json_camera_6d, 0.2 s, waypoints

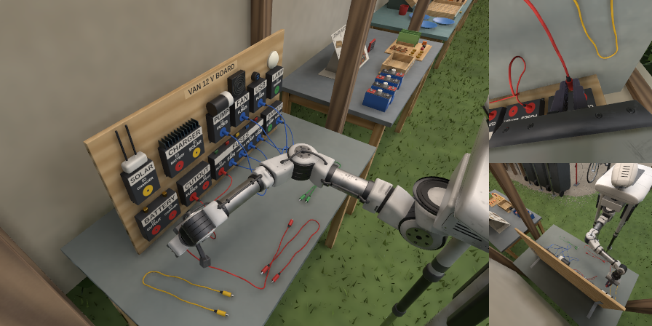R -197 251 944, -37 41 84, -65 54 -54, 11. Base. Camera 946, -1 -73 -68
{"arm": {"position": [-0.197, 0.251, 0.944], "rotation": [0.670, 0.740, -0.065, -0.645, 0.536, -0.545], "gripper": 0.011}, "base": [0.000, 0.000, 0.000]}

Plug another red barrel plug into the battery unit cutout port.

{"arm": {"position": [-0.223, 0.248, 0.962], "rotation": [0.697, 0.716, -0.042, -0.602, 0.552, -0.577], "gripper": 0.000}, "base": [0.000, 0.000, 0.000]}
